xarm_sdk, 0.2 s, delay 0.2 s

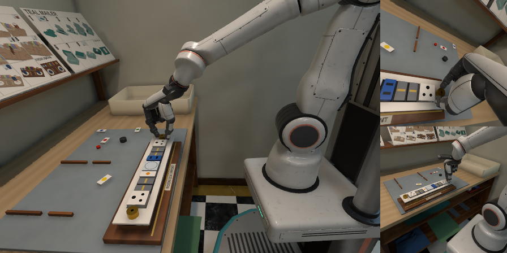R 484 -129 83, 0 0 -100, 86 -51 0, 11, tips 20 45 176, 22 89 178, 9 64 89, -14 60 80, -31 59 72. Base. Camera 371 519 429, 1 -90 -45, -100 2 -6
arm.set_servo_cartesian([484.2, -129.1, 83.2, -179.8, 0.2, 59.3])
arm.set_gripper_position(69)
arm.move_thumb(20.4, 44.5, 176.4)
arm.move_index(22.1, 89.5, 178.5)
arm.move_middle(9.0, 64.3, 89.3)
arm.move_ring(-14.0, 60.2, 79.6)
arm.move_little(-30.9, 59.5, 72.3)
base.move(0.0, 0.0, 0.0)

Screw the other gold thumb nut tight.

arm.set_servo_cartesian([484.3, -128.8, 82.8, -179.8, 0.2, 59.2])
arm.set_gripper_position(102)
arm.move_thumb(21.1, 39.9, 176.1)
arm.move_index(22.0, 91.3, 177.4)
arm.move_middle(9.0, 64.4, 89.3)
arm.move_ring(-14.2, 60.5, 79.1)
arm.move_little(-30.4, 59.4, 72.3)
